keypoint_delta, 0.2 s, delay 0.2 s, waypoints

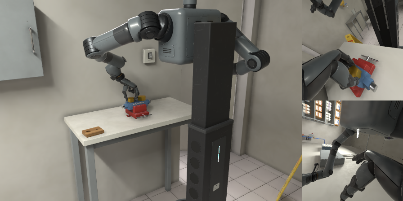R 147 191 1524, -94 12 32, -32 -67 -67, 96, tips 17 -13 122, 29 106 123, 6 107 125, -18 107 121. L -136 453 1538, 1 100 1, -100 1 -8, 31, tips 17 -23 123, 26 -71 125, 6 -70 124, -14 -42 57. Base. Camera 1420, 0 29 96, 100 1 0

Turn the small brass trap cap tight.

R500500500501499500501499499t500500500 L502500501527500528473500468t500480495i499512497m500510497r500501500 B500500500
